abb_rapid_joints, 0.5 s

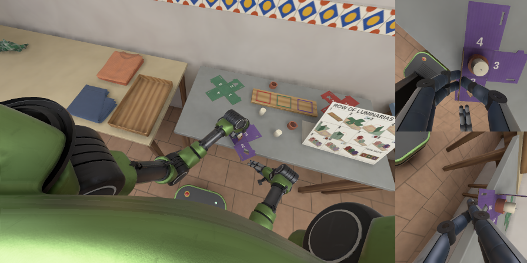R joints 26 -16 98 5 -82 -80, 387 -253 4, 42 57 -71, 42 57 71, 0, tips 0 20 141, 12 20 157, -12 23 158. L joints -34 15 84 12 -60 161, 519 -101 101, 0 0 -100, 63 -78 0, 0, tips 0 5 142, 12 -8 145, -12 -8 145. Torso joints 723. Base. Camera 92 16 908, 43 12 -90, 27 -96 0
T_ROB_R: MoveAbsJ [26.2,-15.7,98.3,5.1,-81.7,-80.4], vmax, fine, tool0;
T_ROB_R: g_MoveTo 0.0;
T_ROB_R: Set_thumb [0.0,20.1,140.9];
T_ROB_R: Set_index [11.5,19.6,157.4];
T_ROB_R: Set_middle [-11.5,22.9,157.6];
T_ROB_L: MoveAbsJ [-34.1,14.7,83.8,12.3,-60.2,160.8], vmax, fine, tool0;
T_ROB_L: g_MoveTo 0.0;
T_ROB_L: Set_thumb [0.0,5.2,141.9];
T_ROB_L: Set_index [11.5,-7.6,144.9];
T_ROB_L: Set_middle [-11.5,-7.7,144.8];
Set_torso [722.6];
Set_base [0.0,0.0,0.0];

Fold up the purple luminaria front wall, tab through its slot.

T_ROB_R: MoveAbsJ [26.1,-15.2,94.5,4.9,-78.4,-80.4], vmax, fine, tool0;
T_ROB_R: Set_thumb [0.0,30.8,133.8];
T_ROB_R: Set_index [11.5,16.2,154.8];
T_ROB_R: Set_middle [-11.5,20.1,157.6];
T_ROB_L: MoveAbsJ [-34.2,14.6,83.4,12.3,-59.8,160.7], vmax, fine, tool0;
T_ROB_L: Set_thumb [0.0,-14.6,129.9];
T_ROB_L: Set_index [11.5,9.9,136.4];
T_ROB_L: Set_middle [-11.5,9.9,136.3];
